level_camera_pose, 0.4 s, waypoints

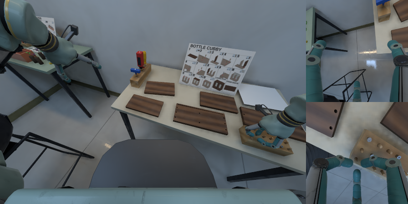R 487 475 194, 0 100 0, 94 0 -34, 20, tips 0 -18 133, 15 9 132, -16 9 132. L -328 234 422, -10 80 60, 99 11 3, 142, tips 0 82 147, 71 -41 147, -71 -41 147. Base. Head 0 49. Camera 547, 0 75 66, 100 0 0
R622619299500600500594500466020t500500500i500500500m500500500 L418558355490580560599511503142t500500500i500500500m500500500 B500500500 E500500

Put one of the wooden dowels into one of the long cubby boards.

R622625298500600500594500467020t500501500i500501501m500500501
